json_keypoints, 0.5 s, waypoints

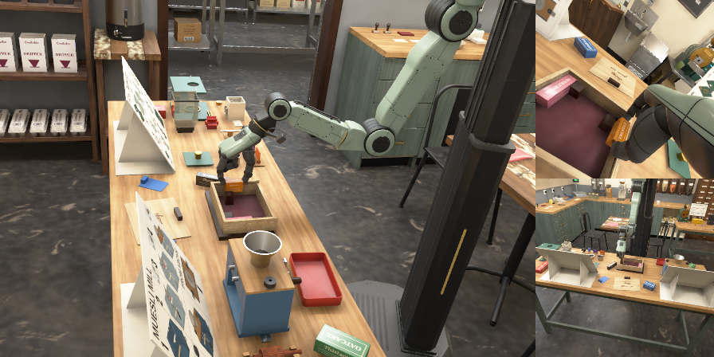R 630 203 75, -2 -1 -100, 92 40 -2, 30, tips 20 22 149, 19 89 150, 8 53 77, -13 51 67. Base. Camera 424 1554 883, 6 -86 -50, -98 -14 11
{"arm": {"points": [632.1, 204.0, 194.9, 607.0, 193.1, 75.4, 653.2, 213.2, 74.5], "thumb": [19.7, 21.8, 148.6], "index": [19.0, 89.4, 150.0], "middle": [7.9, 53.3, 76.6], "ring": [-13.5, 50.6, 67.4]}, "base": [0.0, 0.0, 0.000]}

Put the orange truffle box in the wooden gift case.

{"arm": {"points": [631.9, 204.4, 167.1, 613.5, 196.4, 47.4, 646.8, 210.8, 46.8], "thumb": [19.7, 25.8, 148.6], "index": [20.0, 85.4, 150.0], "middle": [7.9, 53.3, 75.6], "ring": [-13.5, 51.6, 67.4]}}
